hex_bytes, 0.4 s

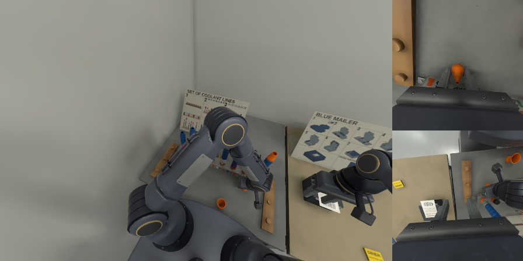R 408 485 123, 0 100 1, -92 0 40, 42. L 259 726 233, 3 98 20, -99 0 15, 32. Base. Camera 743, 0 75 66, 100 0 0

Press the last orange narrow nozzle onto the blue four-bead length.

8008008008008008009E57F08097B77F8806801FFB800800800
